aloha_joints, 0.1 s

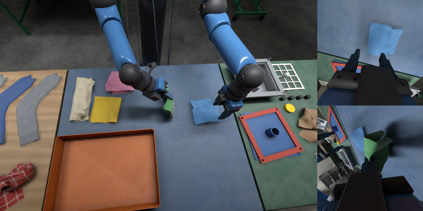R joints -22 8 78 42 -72 14, 455 90 132, 0 69 -72, 0 -72 -69, 6. L joints 13 10 87 1 -90 -95, 513 312 132, 11 1 -99, -99 -13 -11, 60. Torso joints 841. Base. Camera 738 10 704, -39 5 -92, 0 100 6
[0.224, 0.173, 1.514, 0.010, -1.578, -1.662, 0.64, -0.383, 0.145, 1.361, 0.739, -1.258, 0.242, 0.06, 0.841, 0.000, 0.000, 0.000]

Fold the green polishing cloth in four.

[0.224, 0.173, 1.515, 0.010, -1.578, -1.662, 0.64, -0.388, 0.132, 1.374, 0.738, -1.254, 0.245, 0.00, 0.841, 0.000, 0.000, 0.000]
